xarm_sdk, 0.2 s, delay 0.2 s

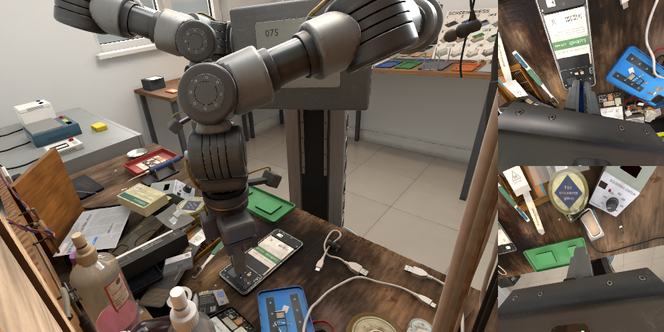R 367 -140 92, 0 0 -100, -42 -91 0, 0. L 594 2 45, 1 0 -100, 74 67 1, 8. Base. Camera 915 199 425, -80 -38 -47, -37 92 -11
right.set_servo_cartesian([367.4, -139.8, 92.2, 179.9, -0.1, -25.0])
right.set_gripper_position(0)
left.set_servo_cartesian([594.0, 2.3, 44.9, 179.6, 0.1, 132.0])
left.set_gripper_position(64)
base.move(0.0, 0.0, 0.0)

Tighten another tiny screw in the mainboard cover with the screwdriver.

right.set_servo_cartesian([367.3, -139.9, 92.0, 179.9, -0.1, -25.0])
left.set_servo_cartesian([594.4, 2.4, 41.9, 180.1, 0.1, 162.1])
left.set_gripper_position(2)
